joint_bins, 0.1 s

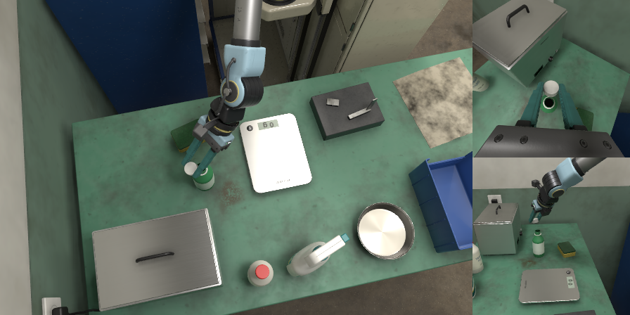R joints 39 25 17 103 -62 33 -97, 701 -483 190, 33 -56 -76, -86 -50 0, 30. Torso joints 647. Camera 1007 -440 1128, -31 7 -95, 21 98 0

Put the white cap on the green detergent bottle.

125 128 126 131 123 126 135 3 128
